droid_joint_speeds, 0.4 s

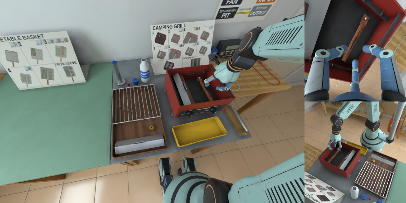R joints 16 -2 114 9 42 60, 424 -102 155, 28 -2 -96, 16 -98 7, 44, tips 0 -30 147, 26 15 146, -26 15 147. Torso joints 191. Base. Head 0 57. Camera 47 210 576, 54 0 -84, 0 -100 0

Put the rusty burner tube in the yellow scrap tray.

[0.00, 0.04, 0.00, 0.01, -0.03, -0.01, 0.69, 0.000, 0.000, 0.000, 0.000, 0.000, 0.000, 0.000, 0.000, 0.000, 0.000, 0.000, 0.000, 0.000, 0.00, 0.00]
